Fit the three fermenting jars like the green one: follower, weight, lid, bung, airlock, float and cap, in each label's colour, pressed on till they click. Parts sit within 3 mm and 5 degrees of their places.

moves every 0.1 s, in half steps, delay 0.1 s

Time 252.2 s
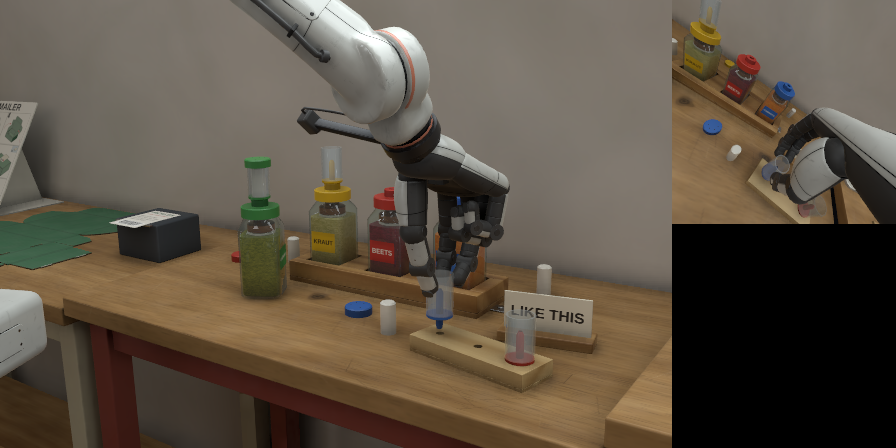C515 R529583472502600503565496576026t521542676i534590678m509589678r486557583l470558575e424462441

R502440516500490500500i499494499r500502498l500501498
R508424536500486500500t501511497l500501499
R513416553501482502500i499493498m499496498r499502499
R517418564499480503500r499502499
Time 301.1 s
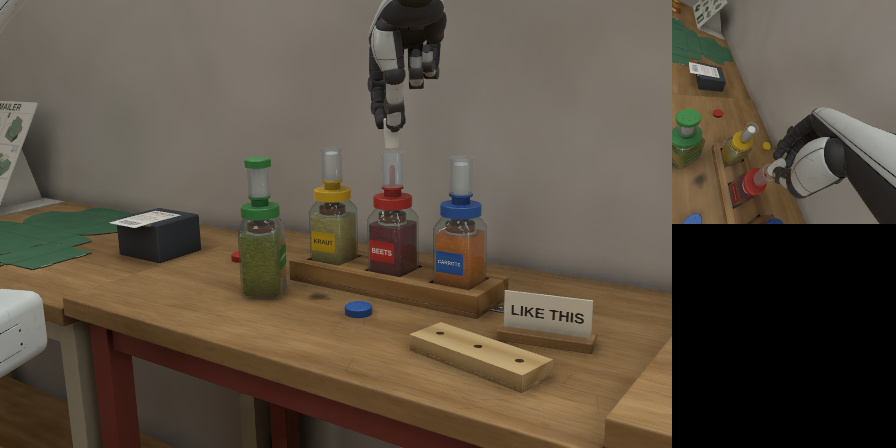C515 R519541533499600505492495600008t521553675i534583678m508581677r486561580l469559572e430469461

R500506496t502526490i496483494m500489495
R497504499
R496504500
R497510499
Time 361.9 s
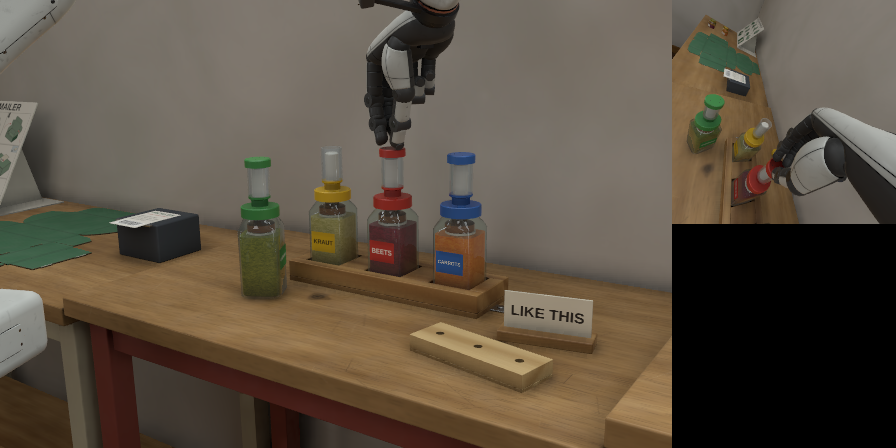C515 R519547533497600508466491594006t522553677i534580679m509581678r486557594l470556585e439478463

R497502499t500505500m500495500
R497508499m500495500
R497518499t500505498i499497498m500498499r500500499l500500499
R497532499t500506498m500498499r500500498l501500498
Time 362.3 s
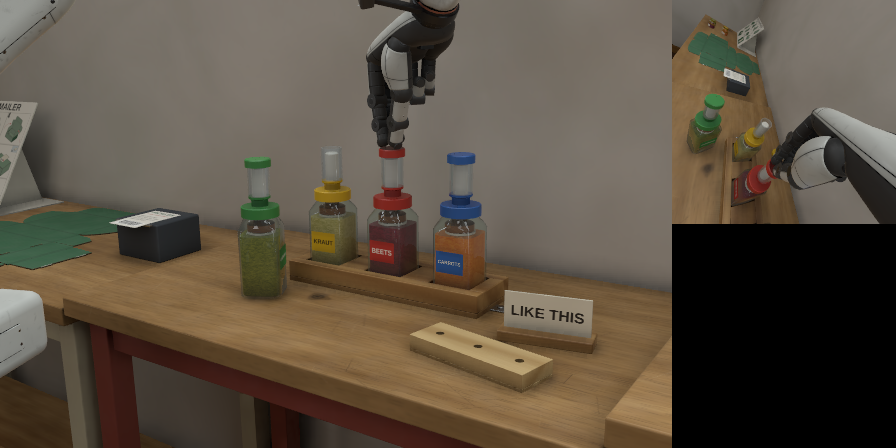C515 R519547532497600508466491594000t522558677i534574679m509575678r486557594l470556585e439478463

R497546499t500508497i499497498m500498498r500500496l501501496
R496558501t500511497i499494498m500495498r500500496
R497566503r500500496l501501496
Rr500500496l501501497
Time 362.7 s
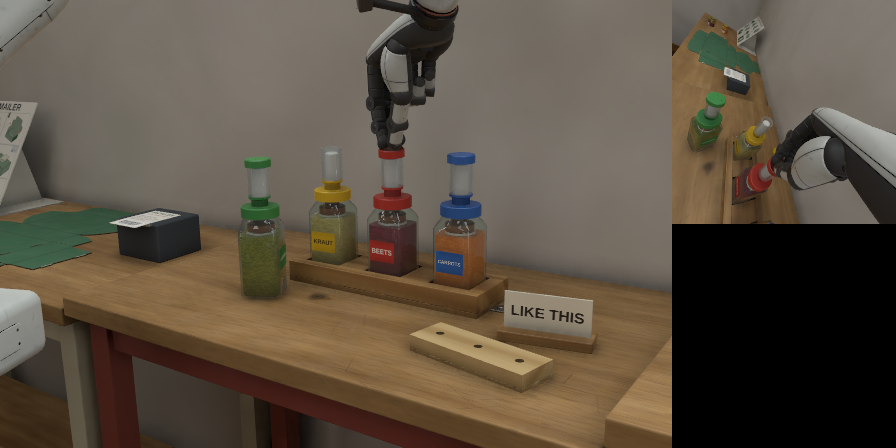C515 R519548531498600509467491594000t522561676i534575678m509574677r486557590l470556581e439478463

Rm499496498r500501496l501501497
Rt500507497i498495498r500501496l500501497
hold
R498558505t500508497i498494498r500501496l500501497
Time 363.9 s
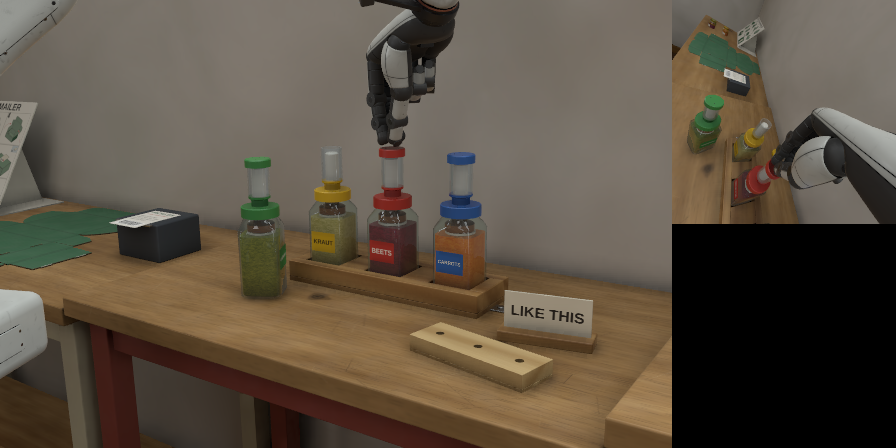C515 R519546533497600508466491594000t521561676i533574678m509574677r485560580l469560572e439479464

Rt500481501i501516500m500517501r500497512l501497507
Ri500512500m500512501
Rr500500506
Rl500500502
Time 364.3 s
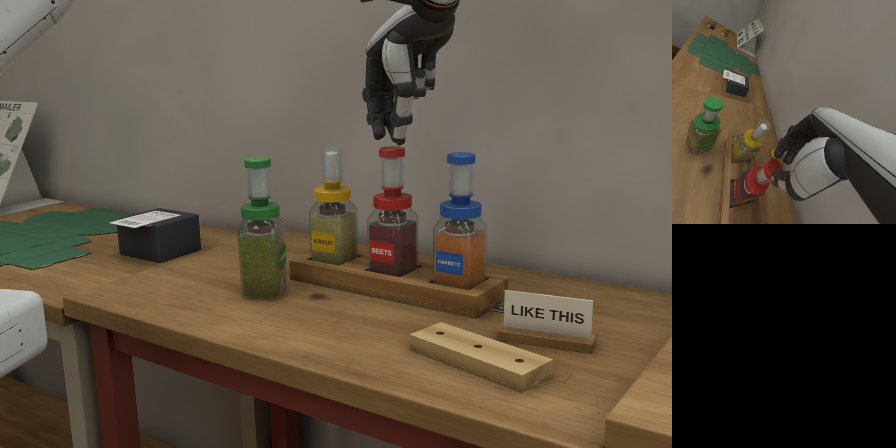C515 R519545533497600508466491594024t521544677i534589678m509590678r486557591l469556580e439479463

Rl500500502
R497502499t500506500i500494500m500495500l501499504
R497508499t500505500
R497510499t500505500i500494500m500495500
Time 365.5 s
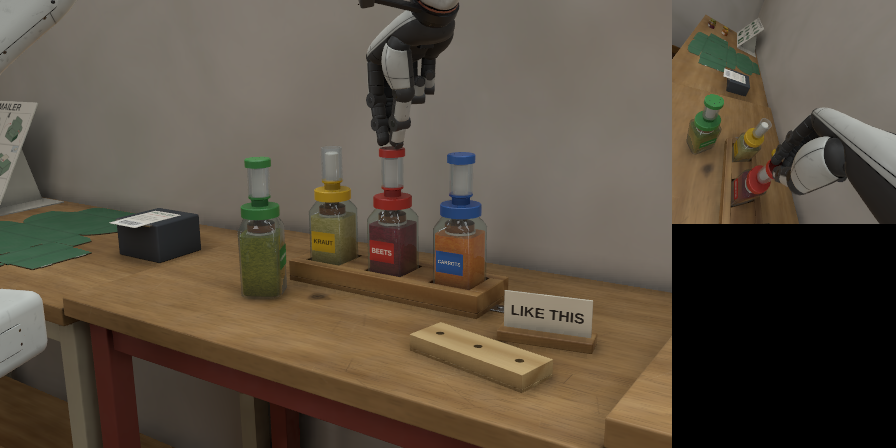C515 R519547533497600508466491594000t521554677i534573678m509576678r486557594l470555584e439479463

R497510499t500505500
R497520497t500502499i500499500m500498499r500500499
R497532499t500506498i499497499m500497498r500500497l500501498
R498548501t501509496i499495498m500495497r500500496l501501496
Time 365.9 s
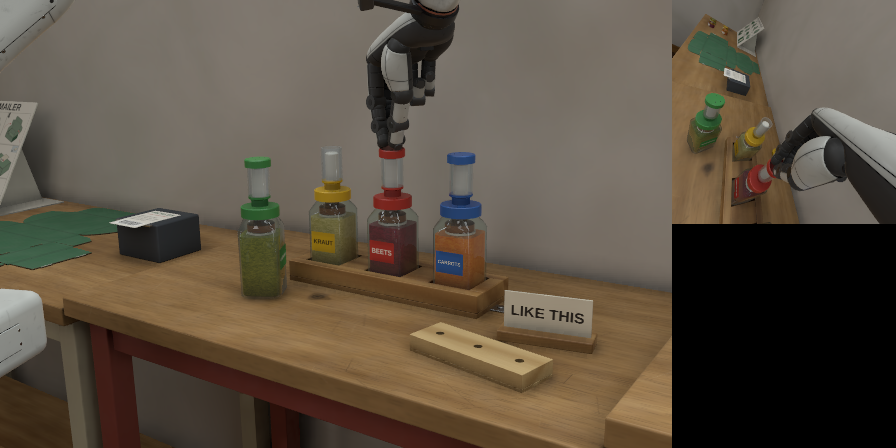C515 R519548532498600509467491594000t521558676i534573678m509573678r486557594l470555584e439478463

R498562501t501510497r500500496
R498570501r500500496l501501496
Rr500500496l501501497
Ri498495498r500501496l501501497
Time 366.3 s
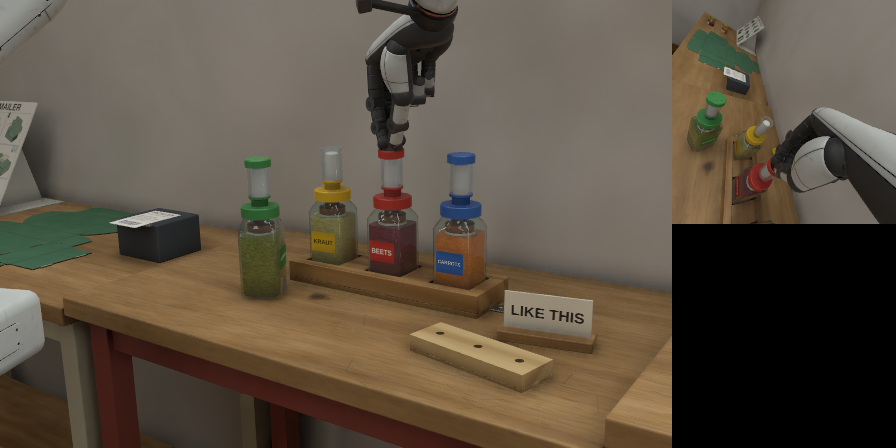C515 R519548531498600509467491594000t522560675i534573678m509572677r486557588l470557579e439478463

Rr500501496l500501497
hold
R498560505r500501496l500501497
R499542507
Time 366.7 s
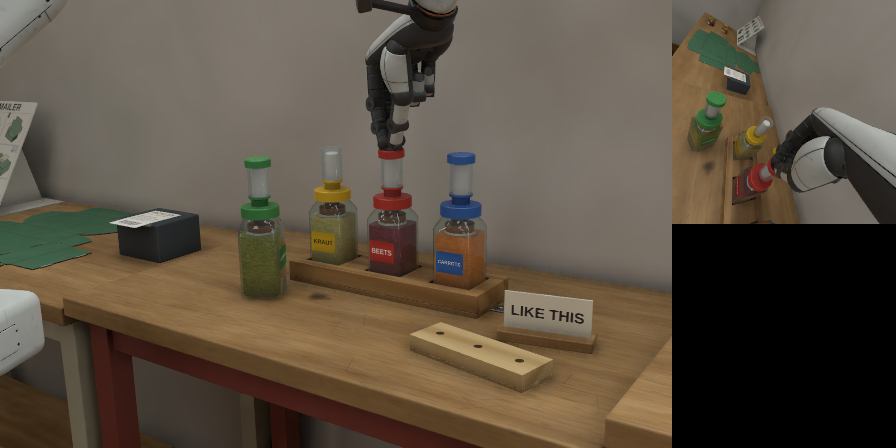C515 R519548531498600509467491594000t521560675i533573678m509572677r486558584l470558576e439478463

R499526507r500501497l500501497
R498512505r499501497
R498500505r499502498
R497488503
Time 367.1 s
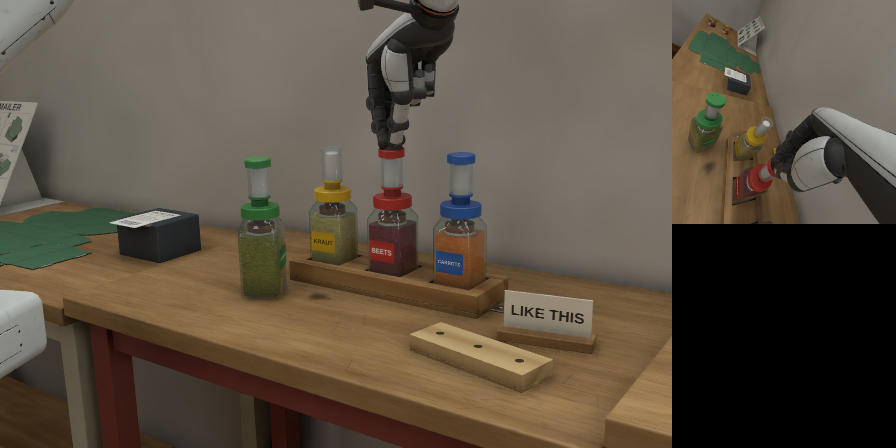C515 R519548532497600508466492594000t521560676i533573678m509572677r486559580l469559573e439479463

R496484501t501506498i499497499m500498499r500501500
R497486499t500496500i500506500m500506500r500498503l501498505
R497490499t500486501i501515502m500516501r500498509l502496507
Rt500482501i501516501m500518501r500498512l501498506
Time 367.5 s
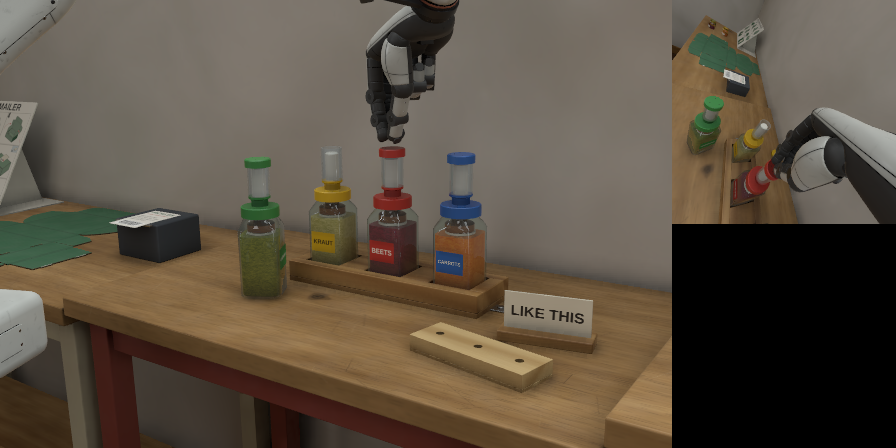C515 R519545533497600508466491594000t522559675i533575678m509575677r486559582l469558575e439479464

Ri500513500r500499509l500499503
Rr500500506l500499502
Rl500500502
Rl501500502
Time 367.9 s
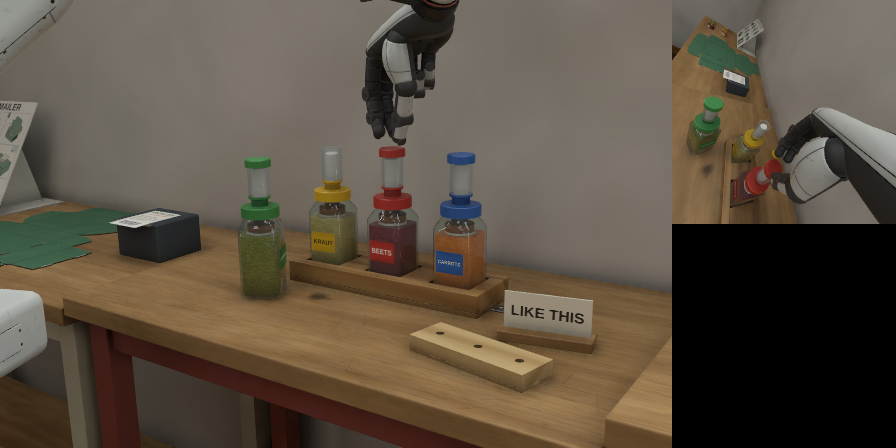C515 R519545533497600508466491594028t522542677i533591678m509591678r486557593l469555580e439478463

R498490501500506500500t500496500i500504500m500504500l501500503
R497472503501518502500t500490500i500510500m500509500
R496464510501530504500m500509500l500500503
R495472515501534504500
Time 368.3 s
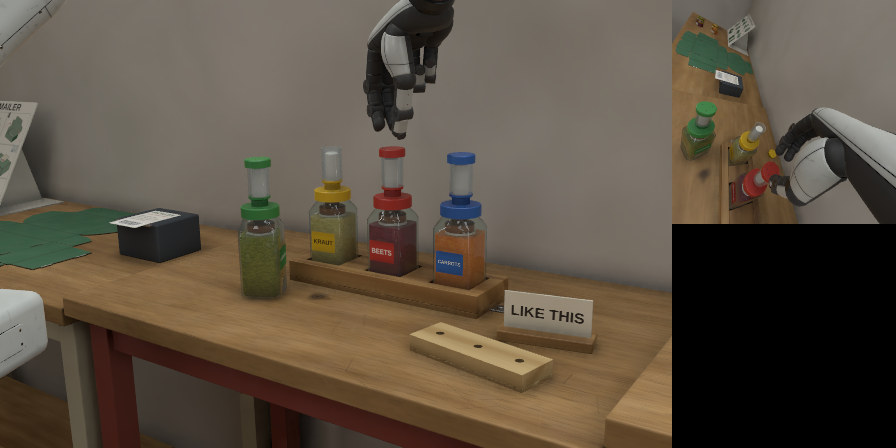C515 R519541533497600509475491596040t522536677i533597678m509597678r486557594l470555583e437476463

R497486520503536503500
R497494525503538501500
R495500526503536501500
R494502528503536501500
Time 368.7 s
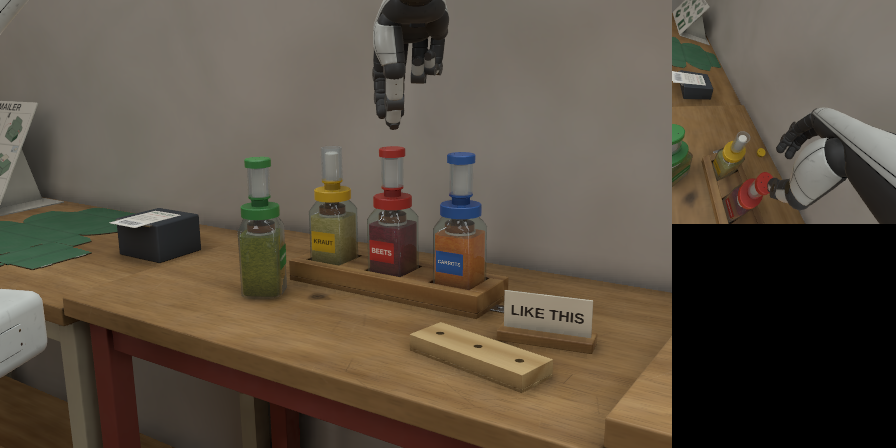C515 R519539539496599511503489599048t522532676i533601678m509601678r486557594l469556585e430469462

R499508529503536501500
R497510531503536501500
R496514532503536501500
R496514532503536501500
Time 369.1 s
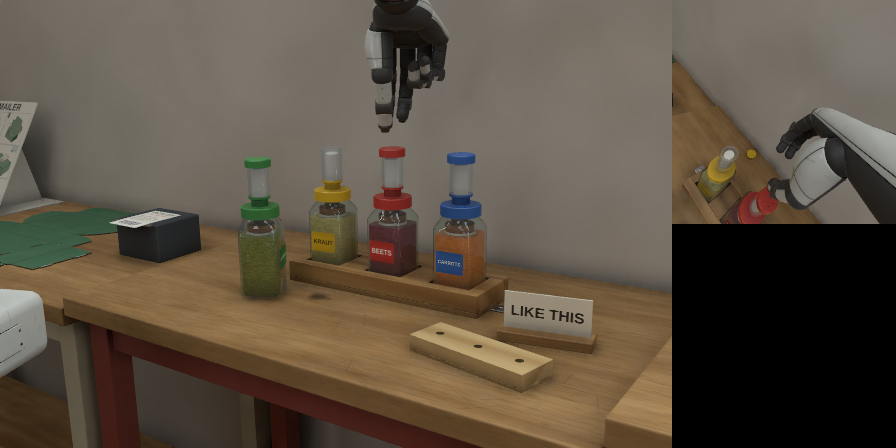C515 R519541545496599513530489595048t522532677i533601678m509601678r486557594l469556585e423464462

R496518532503536501500
R496520532503536501500
R494524535503538501500
R494524535503536501500
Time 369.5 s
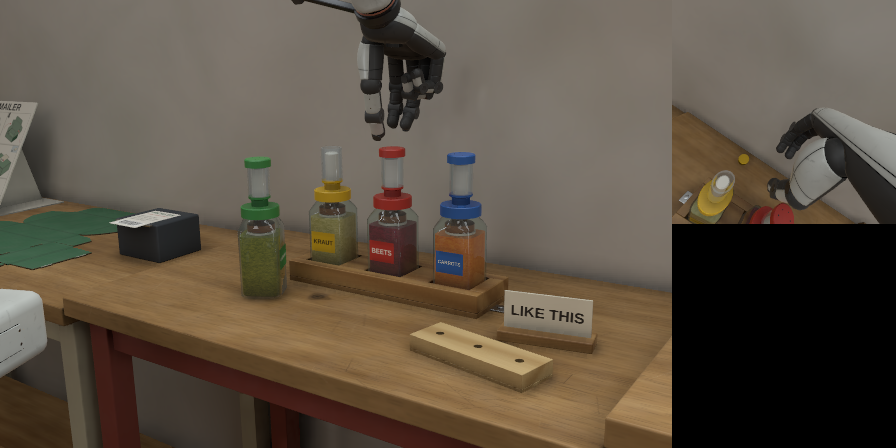C515 R519546553497599515556489582048t522532677i533601678m509601678r486557594l469556585e418462464

R496526532503536501500
R496528532501536502500
R494530535501534502500
R496530532501532502500
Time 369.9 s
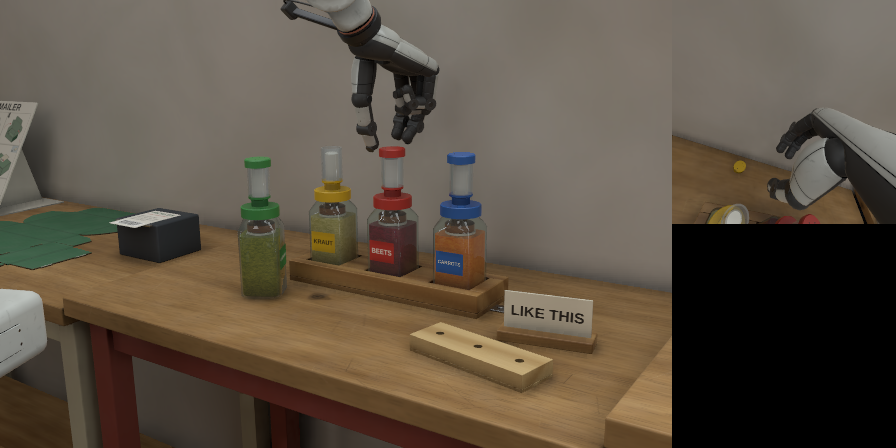C515 R518552560499599517577490563048t522532677i533601678m509601678r486557594l469556585e415461467

R496528527501530502500
R496528527503530501500
R497530529501530502500
R497534529501532502500
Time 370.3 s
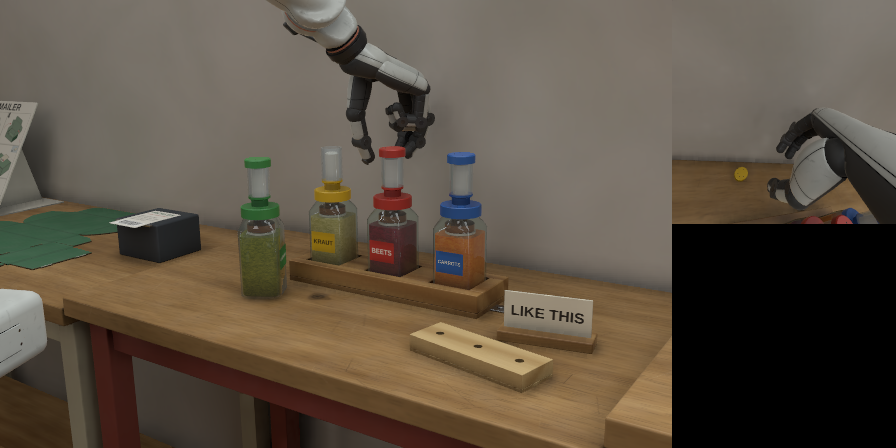C515 R518559566500598518590492544048t522532677i533601678m509601678r486557594l469556585e415463473

R497536529500532500500
R497542529501534502500
R497542531501536502500
R497548529501536502500
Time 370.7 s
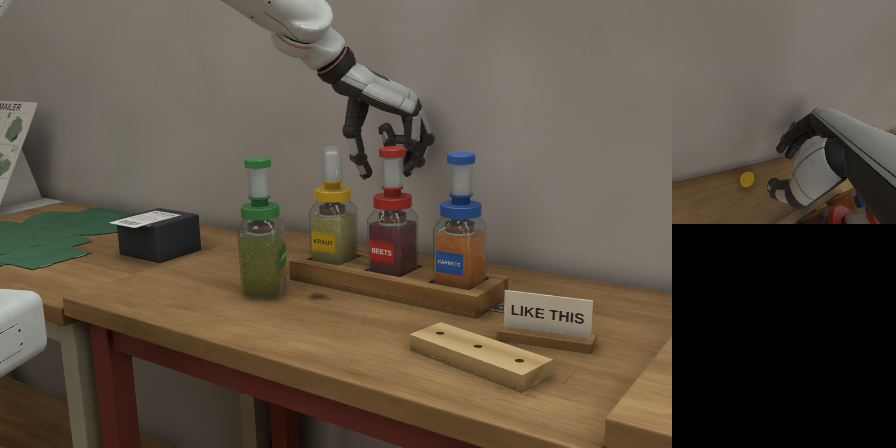C515 R518567573502598519598494519048t522532677i533601678m509601678r486557594l469556585e416468480

R497552529501536502500
R498558527501536502500
R498562527501536502500
R496568523501536502500
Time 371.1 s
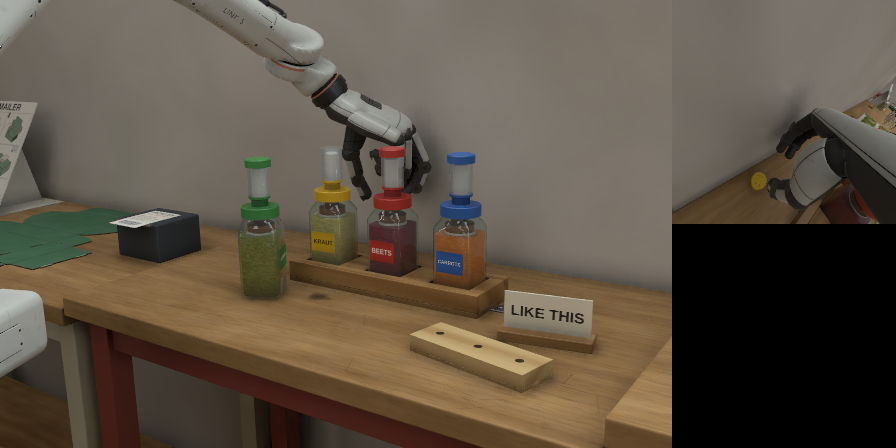C515 R518579579505598518600496492048t522532677i533601678m509601678r486557594l469556585e418477491

R497576519501534504500
R498572512501528502500
R498560505501520502500
R497536503500512500500
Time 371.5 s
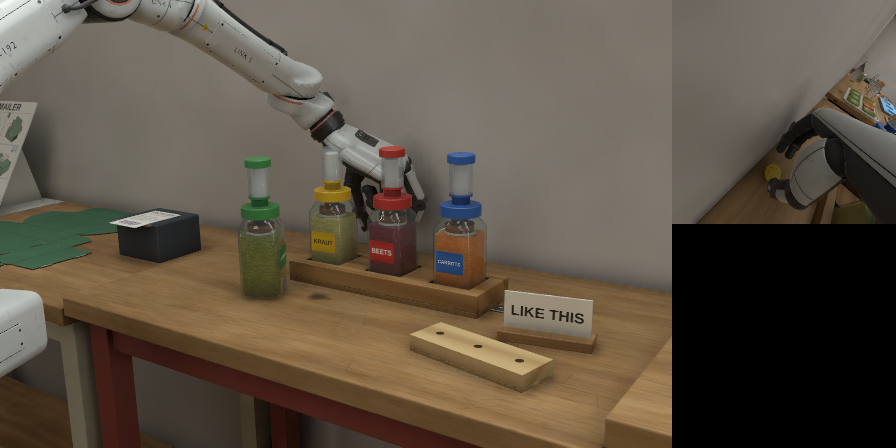C515 R518595583507598517595499468048t522532677i533601678m509601678r486557594l469556585e422490501

R497512499
R497500499
hold
R499498498
hold
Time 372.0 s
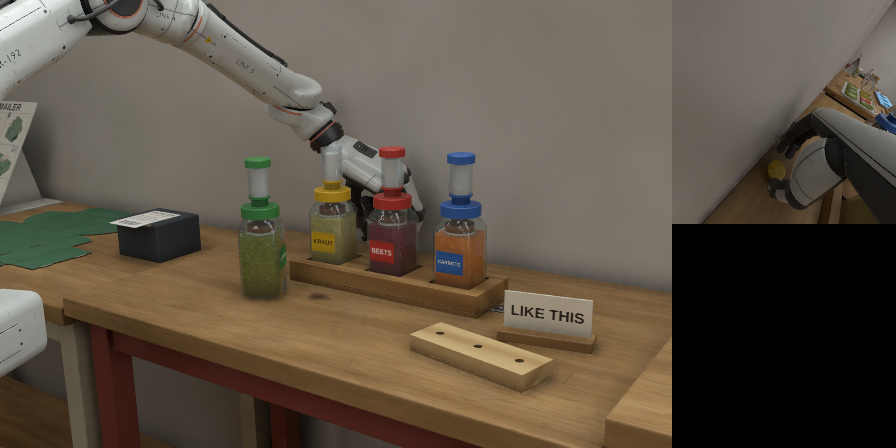C515 R518599583508598517594498465048t522532677i533601678m509601678r486557594l469556585e422494504

hold
R499498498
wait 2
R499484498500496500500t500506500i500495500m500494500
R499470496500490500500t500511500i500489500m500488500
R499450492501482497500t500512500i500489500m500487500
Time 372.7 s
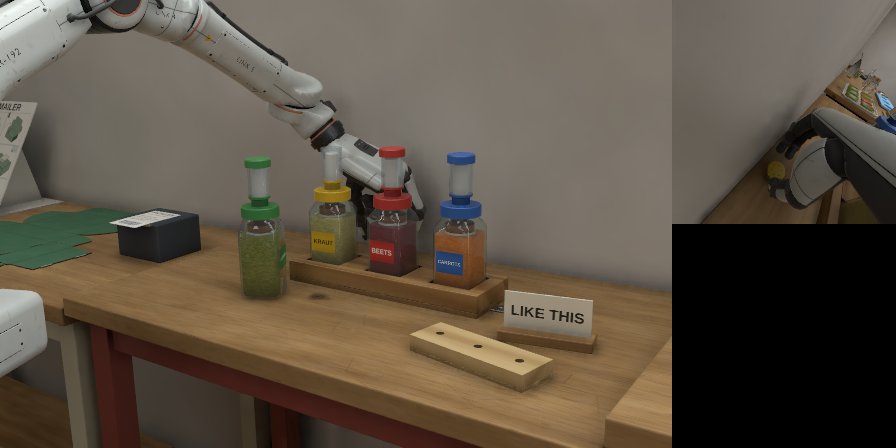C515 R518597583508598517594498467043t522534677i533599678m509598678r486557594l469556585e422494503

R498438486499472496500t500511500i500488500m500489500
R500432478499466496500t500503500i500495500
R500436474499466496500t499503500i500495500
R500440472499464496500t499499500i500499500
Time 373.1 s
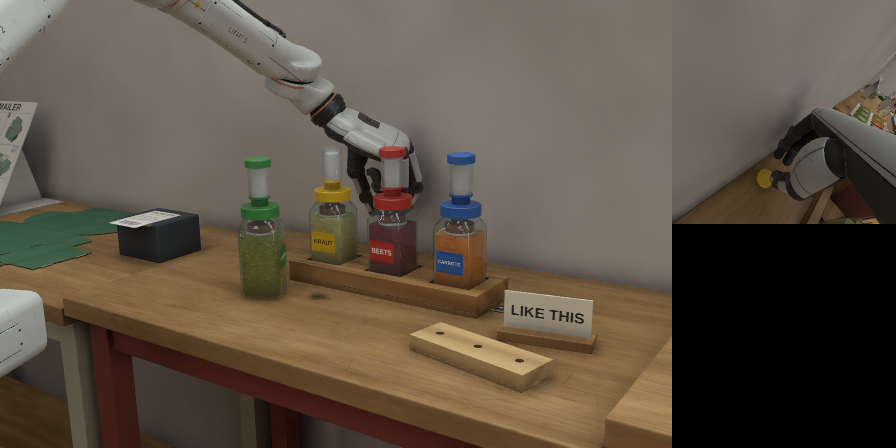C515 R518584580506598518599496489019t522545677i533586678m509585678r486557594l469556585e420482496

R501442470499464496500t500504499i500498499m500497499r500500498l501500499
R502444467499464496500t500502500i500499500m500499500r500500499l501500500
R501448465499464498500t500502500i500499500m500499500
R499454466499464498500t500505499i500497500m499498499r500500498l500500498
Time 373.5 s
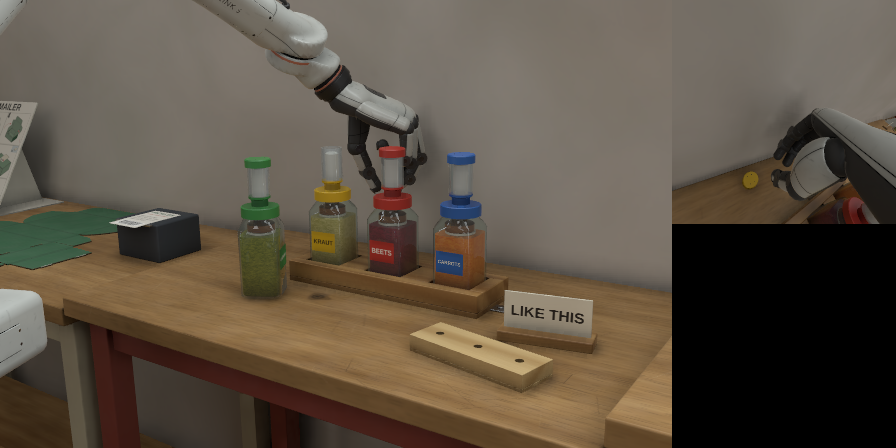C515 R518572574504598518598493517015t522548676i533584678m509583678r486557593l470556584e417471485

R498456468499466498500t500501500i500499500m500501500r500500501l500499500
R499458470499468498500i500501500l500500501
R499464470499472498500l500500501
R500468472499472498500i500501500
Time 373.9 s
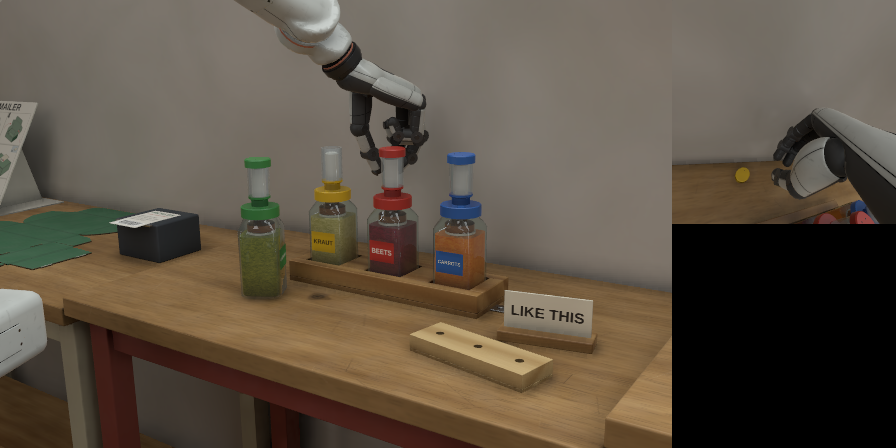C515 R518563567502598517591491541013t521549676i533584678m509584678r486557594l470555585e416465476

R500470472499472498500
R500470472499472498500
R499468470499470498500
R498466468499466498500
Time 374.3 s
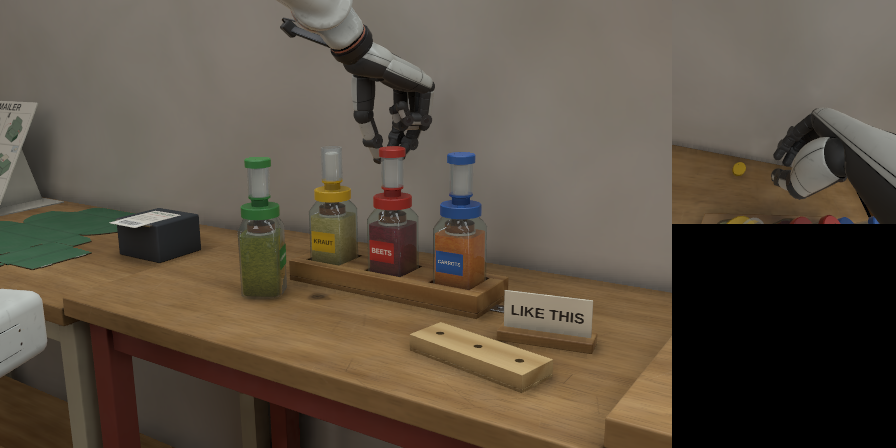C515 R519557561501599517579489560014t521549676i533584678m509584678r486557594l469555585e415462470

R499464466499466498500
R499466466499464498500
R498468464499462498500
R498470464497462499500
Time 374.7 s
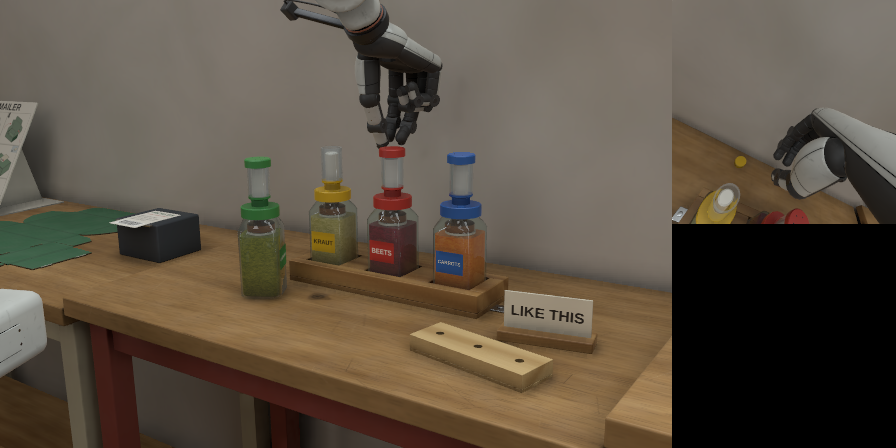C515 R519549554500599516561488579014t521549676i533584678m509584678r486557594l469555585e416461465

R498474464497462499500
R499476466497462499500
R499478466497464499500
R497480467497464499500
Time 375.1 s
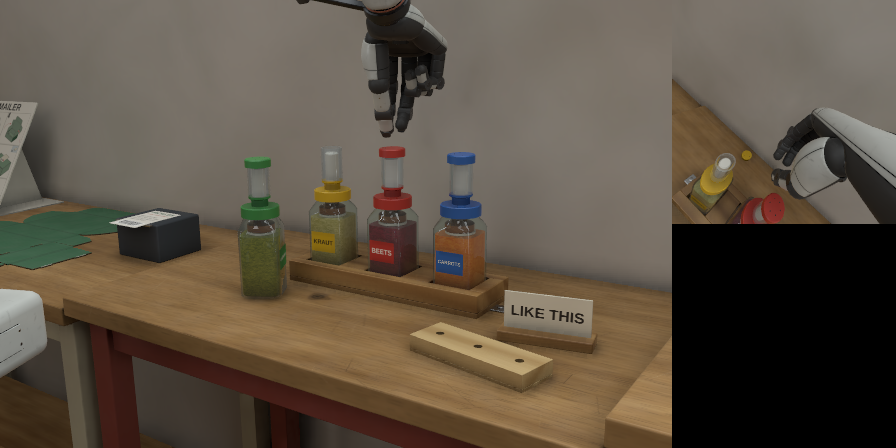C515 R519543547499599514535488593014t521549676i533584678m509584678r486557594l469555585e420462462

R497484467497462499500
R498488468497462499500
R498492468497462499500
R496496469497464499500
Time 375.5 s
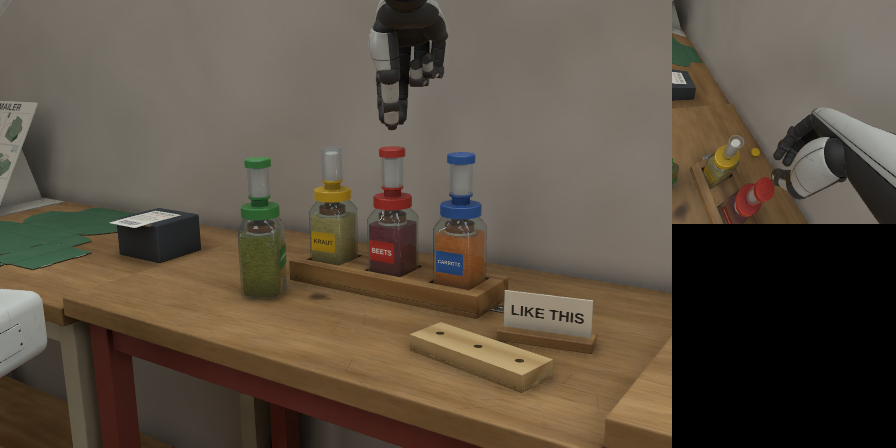C515 R519540540498599512507488599014t521549676i533584678m509584678r486557594l469555585e426466461

R497502471496464500500
R497510475496462500500
R497518482496466500500
R498526486496472500500
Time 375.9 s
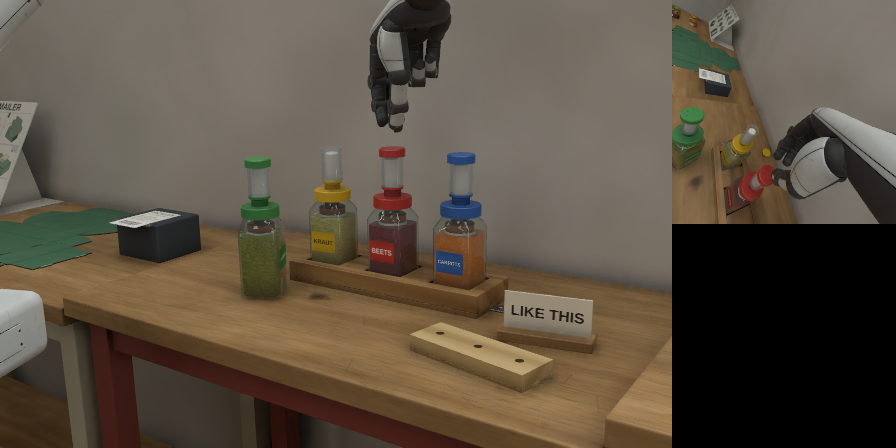C515 R519541534498599510480490597014t521549676i533584678m509584678r486557594l469555585e434473462

R498526490497480499500
R496522495498488501500
R495514498
hold
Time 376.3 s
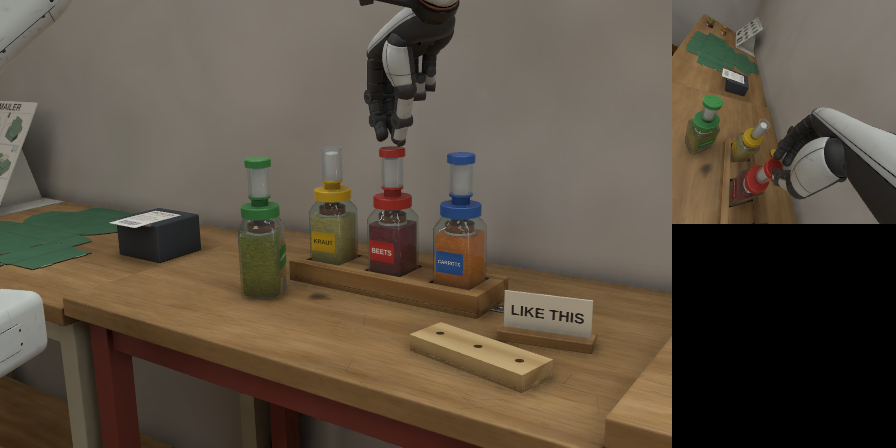C515 R519546533498600509467491594014t521549676i533584678m509584678r486557594l469555585e439478463

hold
hold
Rt500504500i500496500m500495500
hold
Rt500504500i500496500m500495500
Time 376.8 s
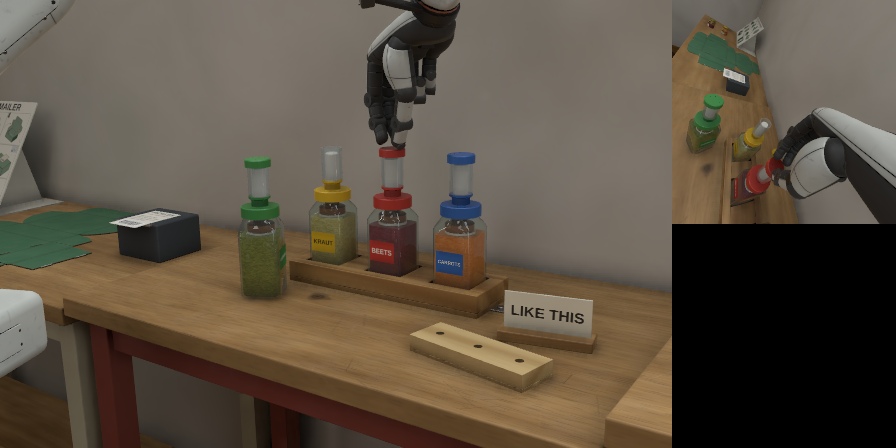C515 R519547533497600508467491594013t521549676i533584678m509583678r486557594l469555585e439479463

Rt500504500i500495500m500495500
Rt500504500m500495500
Rt500504500i500495500m500495500
Rt500504500i500496500
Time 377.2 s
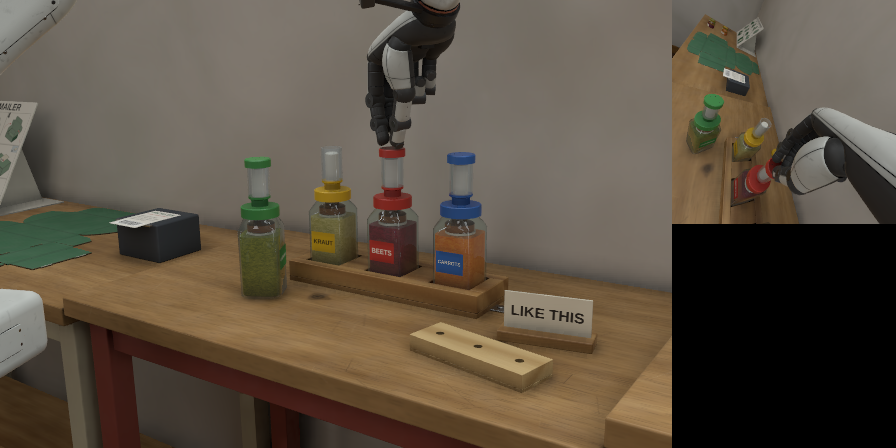C515 R519547533497600508467491594001t522555676i534577678m509576678r486557594l469555585e439479463

Rt499500500i500499500m500499500
R497502499t500504499i500498499m499497499r500500498l501500499
R497510499t500508498i499496499m499496498r500500496l501501496
R497518497t501510496i499495498m499495497r500500496
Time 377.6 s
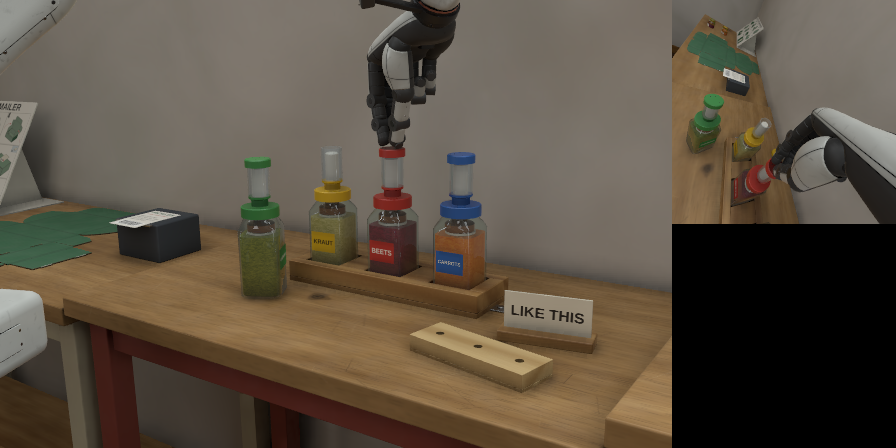C515 R519547533497600508467491594000t521557676i534574678m509574678r486557594l469555584e439479463

R497530499t501510497r500500496l501501496
R497544499m500496498r500500496l501501497
R498558501r500500496l501501497
R499564503r500501496l500501497
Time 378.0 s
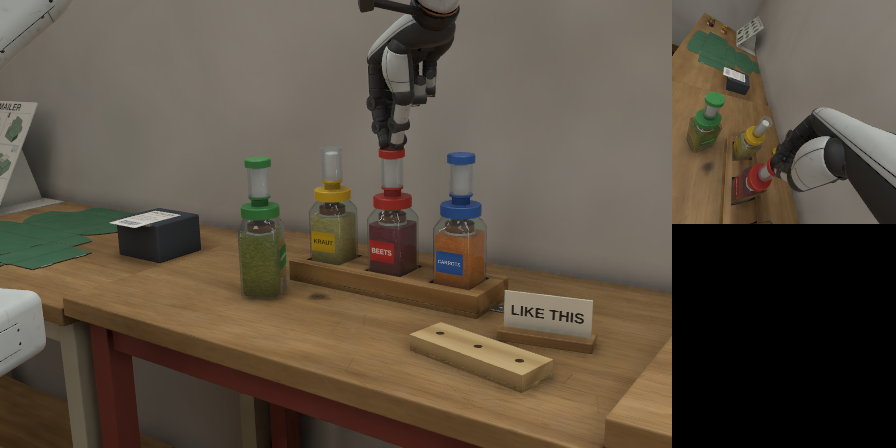C515 R519548532498600509467491594000t522560675i534573677m508572677r486557588l470557579e439478463

R497566503499498503500r500501496l500501497
Rr500501496l500501497
hold
Rr499501497l500501497
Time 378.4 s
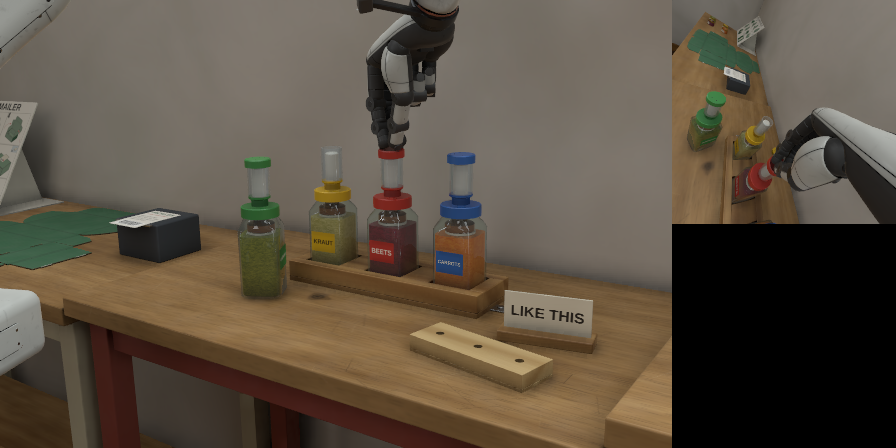C515 R519548531498600509467491594000t522561675i534574678m509573677r486558584l470558576e439478463

R498556505
R498540505
R498526505r500502498
R498512505
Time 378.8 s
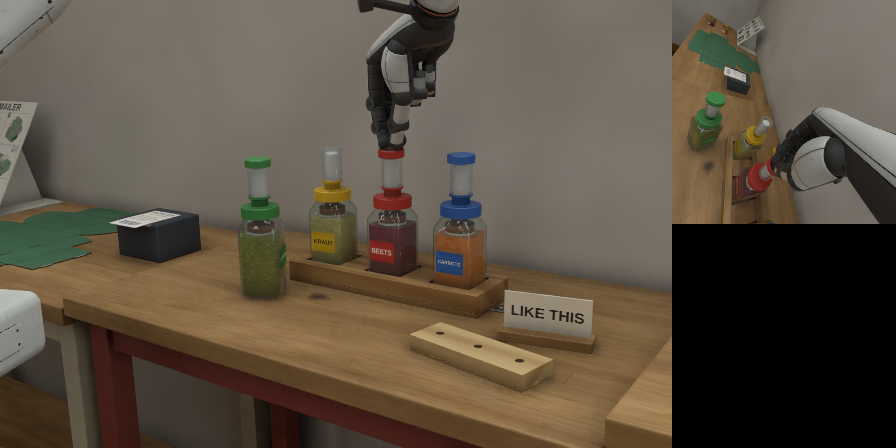C515 R519548532498600508467491594000t522561675i534574677m509572677r486559581l469559573e439479463

R497500503
R497490503r499501499
R496484501t501505498i499498500m500498499r499501501l500500501
R496486500t500496500i500506501m500506500r500499502l501498505
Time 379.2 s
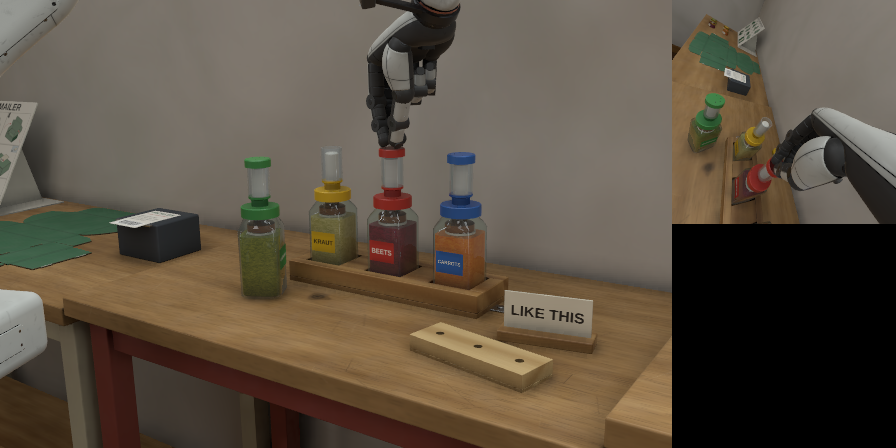C515 R519547532497600508466491594000t522560676i534573677m509572677r486560580l469559572e440479464

R497490499t500485501i501514501m500515501r500498507l502497510
Rt499482501i501518501m500518500r500497512l501498506
R497498499i500512500r500498510l500499503
Rm500506500r500499507l500500502
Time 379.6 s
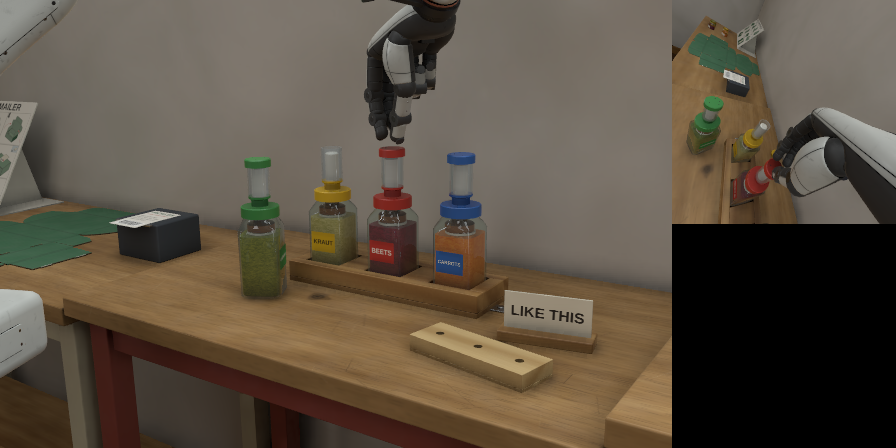C515 R519545533497600508466491594016t522549677i534586678m509585678r486558587l470556580e439479464

hold
Rl501500502
Rt500505500i500497500m500498500l501499503
R497506499t500506500i500495500m500495500
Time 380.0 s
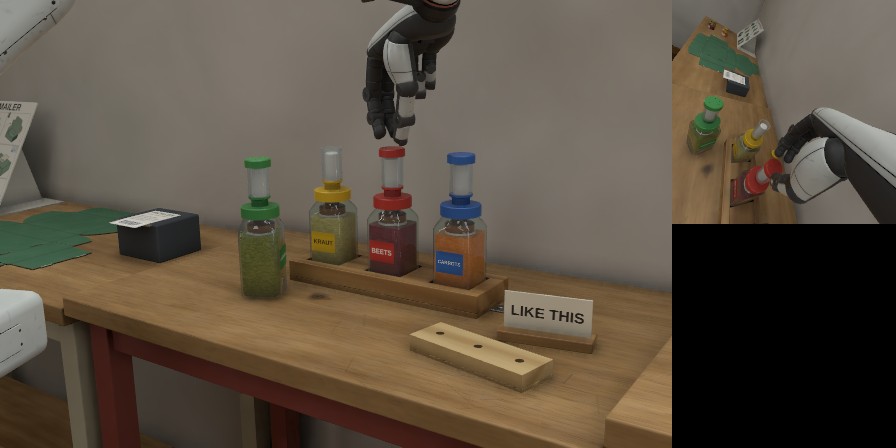C515 R519545532497600509466491594028t521542677i534591678m509591678r486557594l470556582e439479463

R497510499i500495500
R497508499t500505500i500494500m500495500
Rt500504500i500494500m500495500
Rt500504500i500494500m500495500
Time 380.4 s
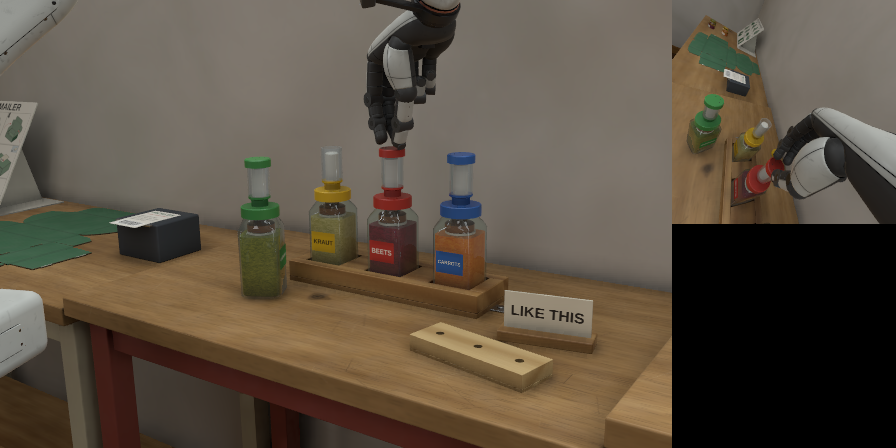C515 R519547533497600508466491594015t521549677i534584678m509586678r486557594l470555585e440479463

Rt500504500i500494500m500495500
Rt500504500i500494500m500495500
Rt500504500i500494500m500495500
Rt500505500m500495500
